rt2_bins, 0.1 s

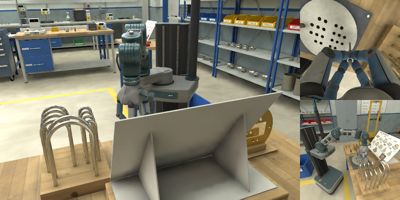R 678 108 144, 0 0 -100, 33 -94 0, 11, tips 0 -15 156, 15 0 156, 0 15 157, -15 0 157. Base. Camera 1393 470 561, -86 -35 -37, -37 93 -2

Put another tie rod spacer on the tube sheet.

0 128 128 114 128 128 128 255 128 130 127 126 128 127 128 126 127 130 128 127 128 128 128
